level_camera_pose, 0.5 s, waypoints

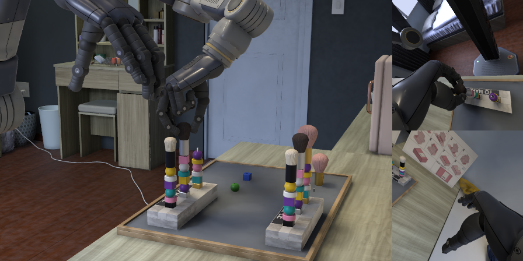R -101 100 703, 0 100 0, 92 0 -38, 96, tips 15 -12 123, 21 106 124, 4 106 125, -13 107 122, -28 104 102. L -21 221 1016, 0 100 0, 99 0 17, 19, tips 16 -30 124, 24 -64 126, 6 -64 125, -10 -42 56, -22 -42 51. Base. Camera 1198, 0 22 98, 100 -1 0
R475525426500600500592500462096t500500500i500500500m500500500r500500500l500500500 L495555504500600500599500517019t500500500i500500500m500500500r500500500l500500500 B500500500

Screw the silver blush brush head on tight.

L495555504500600500600500496004t501486496i499508498m500506498r499500501l501501501
